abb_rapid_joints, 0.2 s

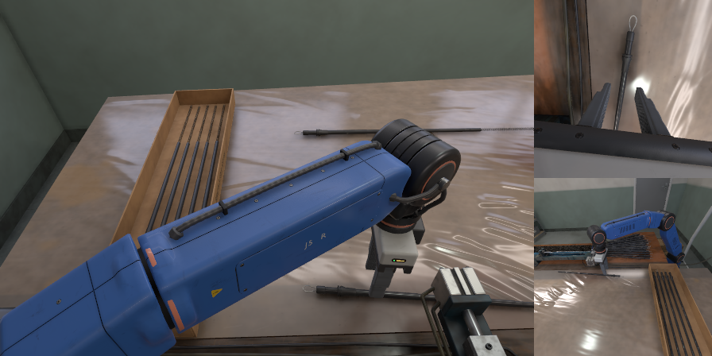R joints 59 32 60 0 89 37, 695 -785 65, 0 1 -100, 99 -11 0, 44. Camera 363 -618 634, 73 3 -68, -1 -100 -5
MoveAbsJ [59.3,31.9,59.7,0.0,88.6,37.0], vmax, fine, tool0;
g_MoveTo 44.0;

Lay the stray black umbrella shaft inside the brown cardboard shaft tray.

MoveAbsJ [59.9,33.3,60.5,-0.1,86.2,36.5], vmax, fine, tool0;
